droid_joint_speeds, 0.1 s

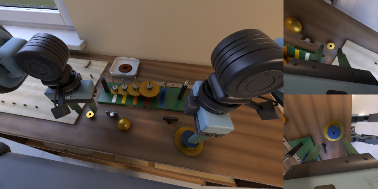R joints 135 34 -90 129 101 -88 2, 370 -105 887, 0 1 -100, -100 -5 0, 72. L joints 133 59 -96 134 95 -87 86, 387 232 849, 0 -1 -100, -19 98 -1, 44. Torso joints 302. Base. Head 9 52. Camera 220 12 1195, 60 10 -79, 16 -99 0

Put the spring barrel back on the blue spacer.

[-0.17, 0.13, -0.14, 0.21, -0.28, 0.09, 0.08, 0.35, 0.00, 0.00, 0.00, 0.00, 0.00, 0.00, -0.01, 0.60, -0.001, 0.000, 0.000, 0.00, 0.00, 0.00]
